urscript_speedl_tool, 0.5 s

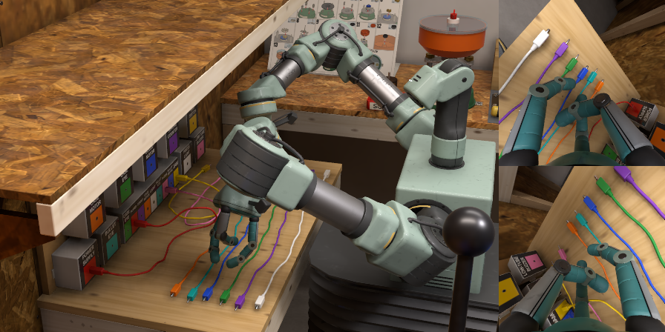R 15 779 1729, 2 82 57, -6 57 -82, 28, tips 0 28 102, 16 9 147, -17 9 146. L -62 780 1269, -31 82 -49, -45 -58 -68, 29, tips 0 -28 102, 17 -10 146, -17 -10 146. Base. Camera 846, 0 42 91, 100 1 0

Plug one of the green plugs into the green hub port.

speedl(in_tool([0.017, -0.004, 0.053, 0.02, 0.16, 0.19]), a=5) # right
rq_move(205) # right
set_thumb([0.000, 0.000, 0.000]) # right
set_index([0.000, 0.000, 0.000]) # right
set_middle([0.000, 0.000, 0.000]) # right
speedl(in_tool([0.016, -0.022, 0.034, -0.01, 0.18, -0.27]), a=5) # left
rq_move(203) # left
set_thumb([0.000, 0.000, 0.000]) # left
set_index([0.000, 0.000, 0.000]) # left
set_middle([0.000, 0.000, 0.000]) # left
set_base([0.000, 0.000, 0.000])
